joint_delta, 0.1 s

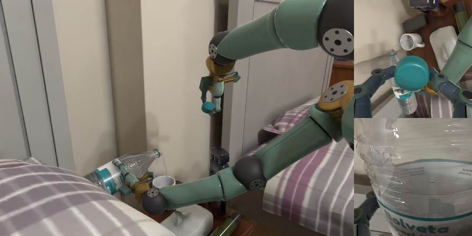R joints 58 6 -17 40 94 56 93, 648 -301 199, 66 -75 8, -8 -18 -98, 77, tips 0 -30 99, 0 58 89. L joints 152 -15 -119 74 -23 45 174, 398 -233 410, 10 -49 -87, -34 80 -49, 24, tips 0 17 96, 0 -19 96. Torso joints 130. Camera 504 416 605, -4 -95 -32, -100 4 0

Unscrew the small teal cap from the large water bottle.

R501500501503498501510485t500535487i500423487 L500500500501500499500486t500472484i500538471
